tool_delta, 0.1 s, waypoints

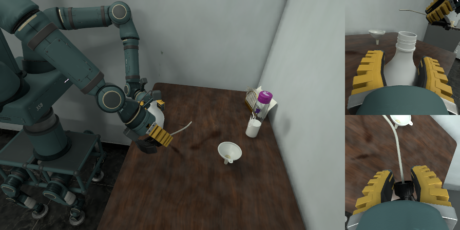R -12 455 444, 70 72 -1, 44 -44 -78, 30. L -57 542 688, 55 -5 -83, -83 1 -55, 55. Camera 642, 2 64 77, 100 -4 0

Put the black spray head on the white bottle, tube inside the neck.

R549483460501508452470 L494500500500498499492
